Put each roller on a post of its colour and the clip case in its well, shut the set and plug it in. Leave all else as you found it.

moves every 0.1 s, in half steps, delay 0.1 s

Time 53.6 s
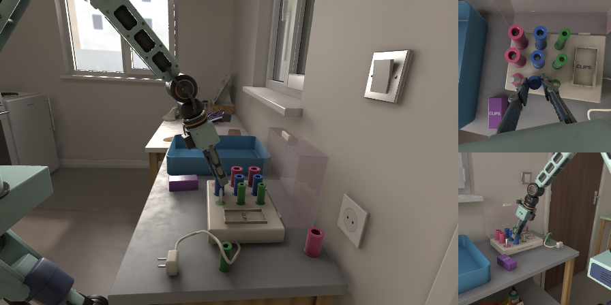C519 R495579422536591518543501410031e412456382

hold
hold
hold
R498494499
R495476496
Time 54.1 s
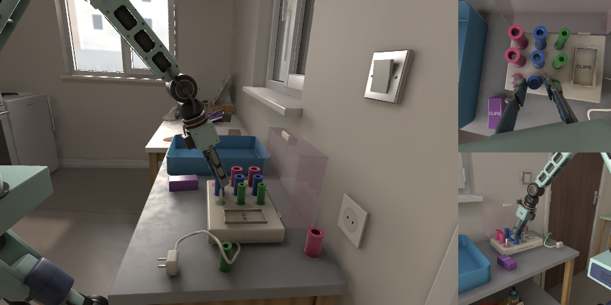C519 R495579422536591518543501410041e412455382

R492456488499498502500
R494456458498498506497
R501466425496500507497
R508490402495500509500
R510508393495498509500e509500465
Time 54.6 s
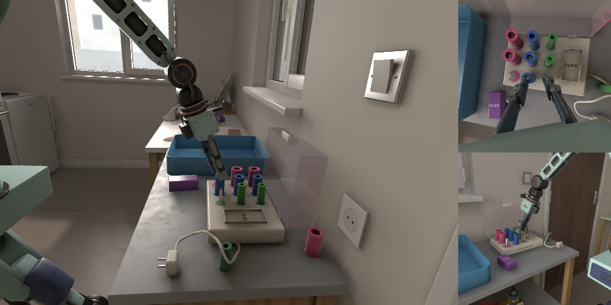C519 R494570410533593517543501410038e407451373

R513518393496498507500
R514516391496500507500
R513516393495500506500
R513518390493500508500
R514516391495500506500
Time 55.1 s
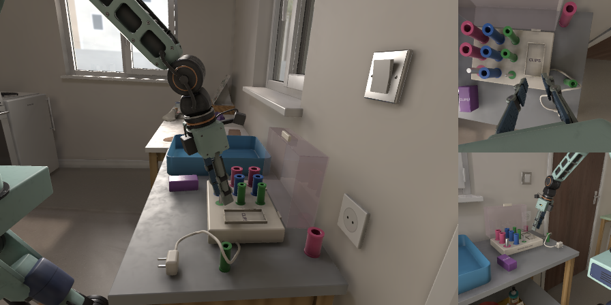C519 R497575381525596513545501410038e412453363

R514516398496500507500
R510520421496500505500
R506522453496500505500
R504512480
hold
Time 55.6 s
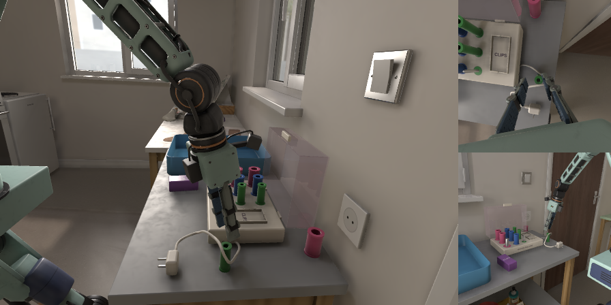C519 R500579360520597511545501411038e418457357

hold
hold
R500520500
R501538498498500499500
R501544498
